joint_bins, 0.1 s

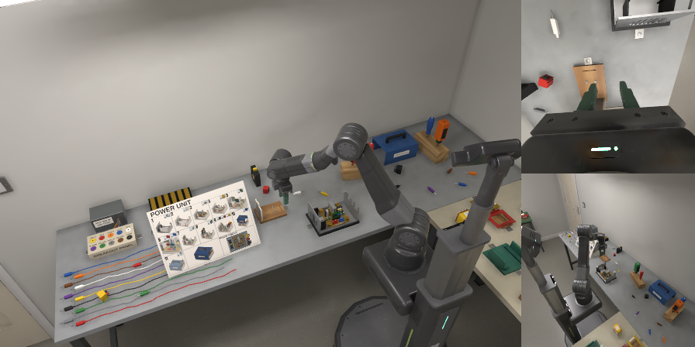R joints -46 43 75 0 62 -44, 488 352 138, -1 -1 -100, -100 0 1, 42. Torso joints 503. Base. Camera -724 793 1470, 71 -20 -67, -34 -94 -8

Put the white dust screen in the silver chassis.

126 136 112 128 136 130 97 128 128 128 128
